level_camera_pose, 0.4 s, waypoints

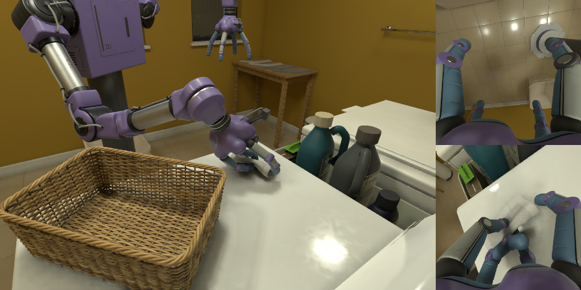R 107 401 630, 53 81 27, -54 56 -62, 3, tips 0 -11 179, 84 0 179, 1 12 179, 26 0 114. L 57 201 1339, 0 100 0, -36 0 -93, 195, tips 0 110 179, 110 0 179, 0 -110 179, -110 0 179. Camera 427, 1 48 88, 100 -1 0
R527600408553581527446556438003t500500500i500500500m500500500r500500500 L514550585500600500464500407195t500500500i500500500m500500500r500500500

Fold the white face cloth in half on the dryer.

R526601407535593506437528427000t500505497m500493497
